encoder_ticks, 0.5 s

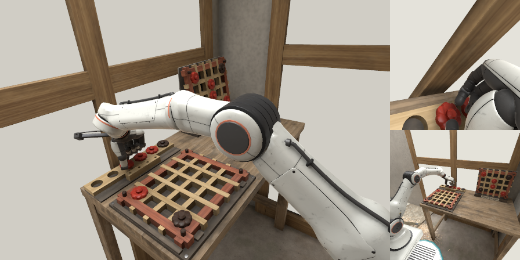R joints 3 45 60 -54 60 50, 858 -134 37, 5 -5 -100, 63 -77 7, 15, tips 24 41 154, 24 93 156, 9 61 105, -14 57 94, -30 56 84. Torso joints 342. Base. Camera 213 332 524, 50 -75 -44, -84 -53 -6
2079,2558,2730,1432,2735,2613,15,24,41,154,24,93,156,9,61,105,-14,57,94,-30,56,84,342,0,0,2048

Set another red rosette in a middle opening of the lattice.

2080,2559,2738,1430,2725,2624,9,24,45,154,24,88,156,9,61,105,-14,57,93,-30,56,84,342,0,0,2048
